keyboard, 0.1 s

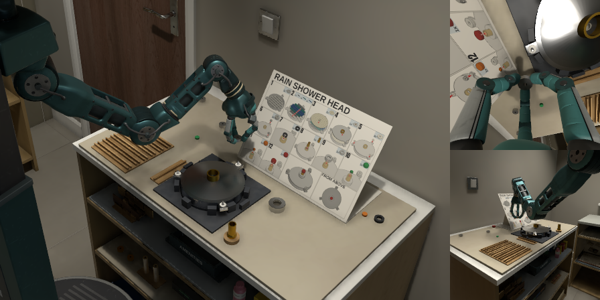R 71 1047 1426, 1 100 -1, -99 1 13, 19, tips 0 -17 152, 16 9 151, -15 9 151. Base. Camera 1171, 2 61 79, 100 -3 0

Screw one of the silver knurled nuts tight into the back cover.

> d1 f8 s12 q1 x15
